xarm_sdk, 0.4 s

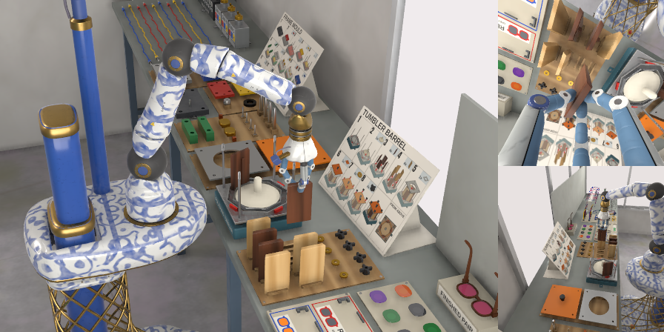R 429 -217 256, 1 0 -100, 9 100 0, 10, tips 0 -16 147, 10 6 145, -9 7 145. Base. Camera -224 -1748 1349, 27 80 -53, 95 -32 0
arm.set_servo_cartesian([428.9, -216.7, 255.7, -179.9, 0.6, 174.8])
arm.set_gripper_position(60)
arm.move_thumb(0.0, -16.3, 146.7)
arm.move_index(9.6, 6.2, 144.8)
arm.move_middle(-9.1, 6.5, 144.7)
base.move(0.0, 0.0, 0.0)

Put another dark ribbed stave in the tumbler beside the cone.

arm.set_servo_cartesian([435.1, -175.0, 328.1, -180.2, 0.3, 138.7])
arm.set_gripper_position(0)
arm.move_thumb(0.0, -1.2, 139.6)
arm.move_index(4.7, -3.9, 139.8)
arm.move_middle(-3.1, -4.6, 139.6)
base.move(0.0, 0.1, 0.0)
